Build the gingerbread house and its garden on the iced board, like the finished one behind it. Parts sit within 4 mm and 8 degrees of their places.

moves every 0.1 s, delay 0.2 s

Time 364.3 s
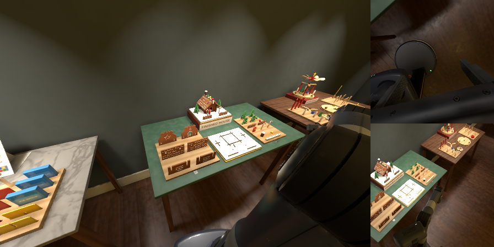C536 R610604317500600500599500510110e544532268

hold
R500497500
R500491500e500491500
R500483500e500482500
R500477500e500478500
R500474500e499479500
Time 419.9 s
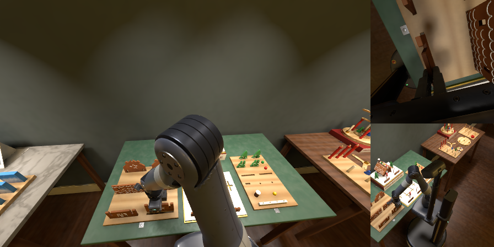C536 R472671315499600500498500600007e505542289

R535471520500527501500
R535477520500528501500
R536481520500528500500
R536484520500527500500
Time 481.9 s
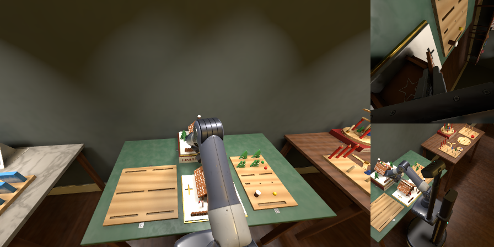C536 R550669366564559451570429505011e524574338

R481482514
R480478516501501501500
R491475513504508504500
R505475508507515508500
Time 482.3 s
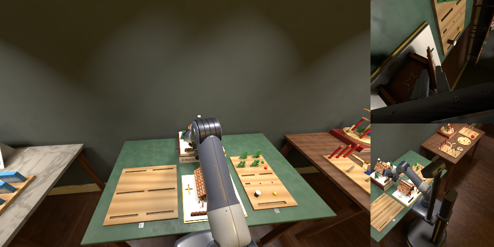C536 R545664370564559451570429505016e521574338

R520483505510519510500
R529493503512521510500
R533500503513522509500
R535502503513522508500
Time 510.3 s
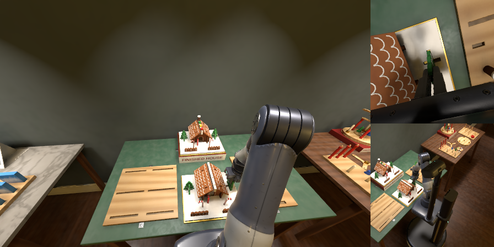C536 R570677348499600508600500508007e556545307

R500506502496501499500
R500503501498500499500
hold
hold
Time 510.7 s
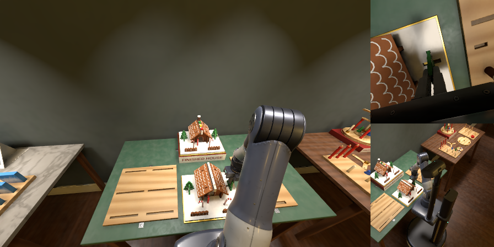C536 R570679349500600501600500508007e556547311

R500500500500500500512
R500498500
R500489499
R501477500
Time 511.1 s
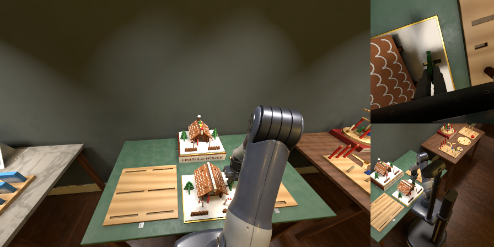C536 R570679350500600500600500508012e556548311

R504468502500498500500
R509463506499494500500
R522471517498485500500
R534483528496476499500
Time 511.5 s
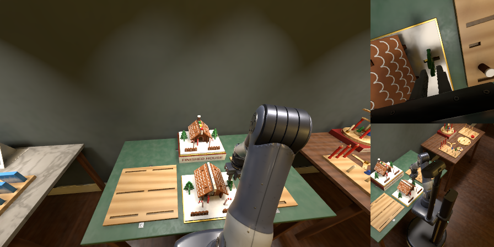C536 R571670350500600500600500510019e554543305

R541492533495472498500
R542496533496472498500
R542498532497473498500
R542499534497472497500
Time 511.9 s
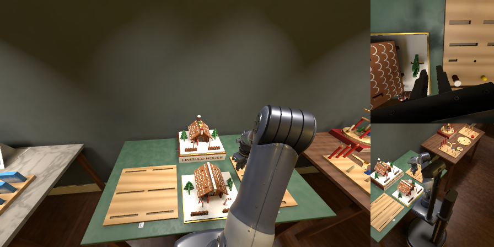C536 R584661361502600495591500541019e558546308

R542499534497472497500
R542499534498471496500
R542500533499472496500
R542500534499472496500
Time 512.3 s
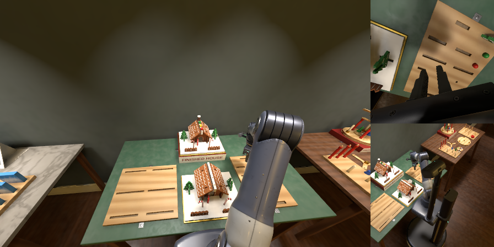C536 R602660376508599492567501575019e566556318

R541500534499472495500
R541501534499472495500
R539504533500473496500
R534508529501476496500
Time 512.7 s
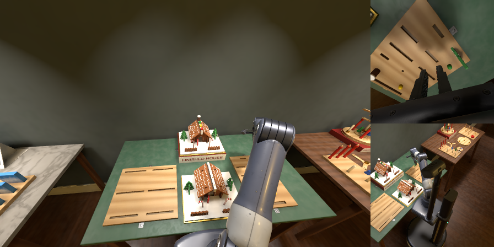C536 R621660391517598495529500596019e574569327

R523511520501484497500
R513512510501491498500
R505508504
hold
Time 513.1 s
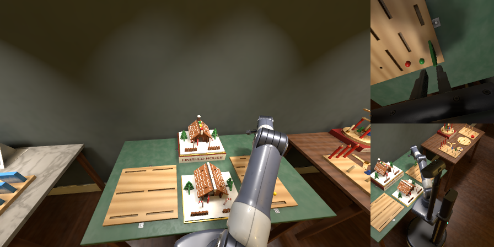C536 R635664404523597501496500600019e580584334

hold
hold
hold
hold
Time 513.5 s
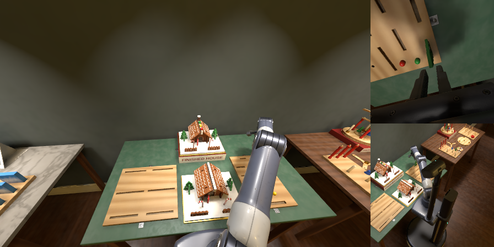C536 R637666405524597503492499600019e581586334

R498498498
hold
hold
hold
R499507499
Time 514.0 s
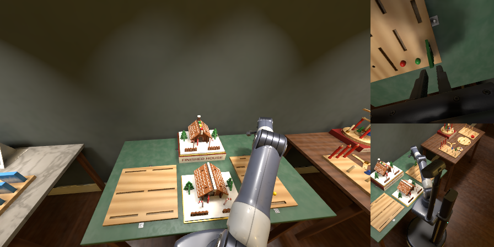C536 R636666405524597503492499600019e581586334

R499515499
R499517499
R500514499500499499500
R500508498
R499502499500500500487
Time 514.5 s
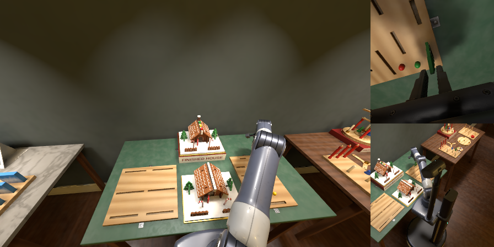C536 R636671405524597502493499600019e581588335

hold
hold
hold
R500498499
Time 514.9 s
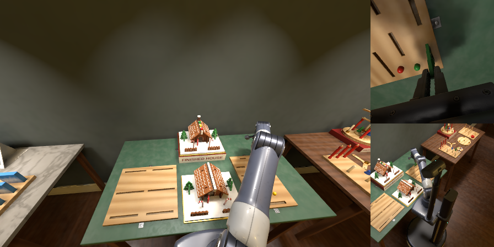C536 R636673405524597502492500600008e581589335

R500490499
R498480497
R490472490
R479468482500500501500
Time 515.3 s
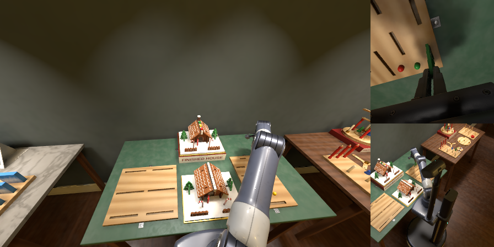C536 R636671405524597502492500600007e581588335

R468470473500500502500
R461475466500500502500
R457480463499500502500
R456484462499500503500
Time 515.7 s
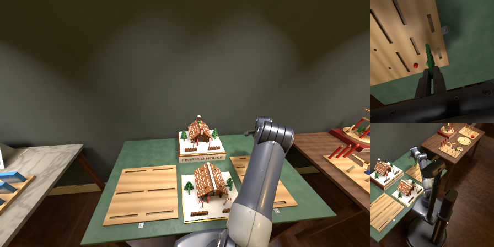C536 R625659396522597503492499600007e576572328

R455486461
R455487461500500503500
R454488461
R455489462499500503500
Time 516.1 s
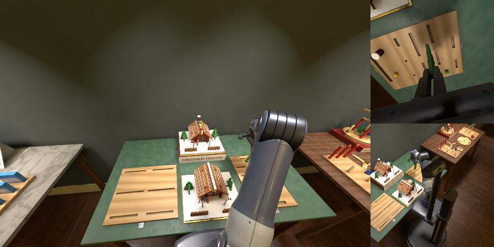C536 R606652379520598502492499600007e564553315

R455490462499500503500
R456491462499501503500
R458494464499500503500
R463499468
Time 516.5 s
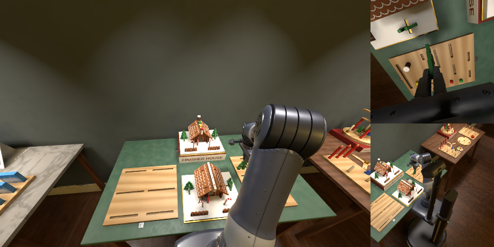C536 R587648362516599502492499600007e554541300

R475506479500500502500
R487510489
R495507496
R499502499
